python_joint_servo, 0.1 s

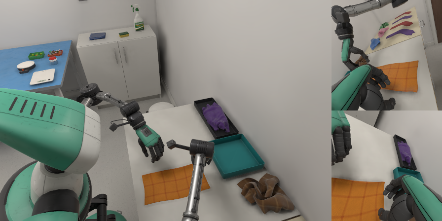R joints 112 30 -77 91 92 -73 2, 581 0 98, -9 -9 -99, 50 86 -12, 32, tips 15 24 124, 21 70 126, 4 70 125, -13 71 122, -28 73 109. L joints 88 79 -55 142 97 -57 5, 413 110 89, 1 -14 -99, -53 84 -13, 32, tips 15 -24 124, 21 -70 125, 4 -70 125, -13 -71 122, -27 -72 109. Torso joints 86. Base. Camera 374 -476 802, 16 76 -63, 97 -24 -5
right.servo_j([1.952, 0.531, -1.347, 1.589, 1.607, -1.279, 0.031])
right.gripper.move(0.032)
right.move_thumb(0.015, 0.024, 0.124)
right.move_index(0.021, 0.070, 0.126)
right.move_middle(0.004, 0.070, 0.125)
right.move_ring(-0.013, 0.071, 0.122)
right.move_little(-0.028, 0.073, 0.109)
left.servo_j([1.541, 1.376, -0.967, 2.471, 1.692, -0.989, 0.095])
left.gripper.move(0.032)
left.move_thumb(0.015, -0.024, 0.124)
left.move_index(0.021, -0.070, 0.125)
left.move_middle(0.004, -0.070, 0.125)
left.move_ring(-0.013, -0.071, 0.122)
left.move_little(-0.027, -0.072, 0.109)
torso.move(0.086)
base.move(0.000, 0.000, 0.000)

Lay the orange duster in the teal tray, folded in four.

right.servo_j([1.941, 0.663, -1.341, 1.754, 1.557, -1.250, 0.213])
right.move_thumb(0.015, 0.023, 0.125)
right.move_index(0.021, 0.070, 0.125)
left.servo_j([1.614, 1.322, -1.009, 2.457, 1.576, -1.060, 0.326])
left.move_thumb(0.015, -0.023, 0.124)
left.move_middle(0.004, -0.071, 0.125)
left.move_little(-0.027, -0.073, 0.109)
torso.move(0.087)
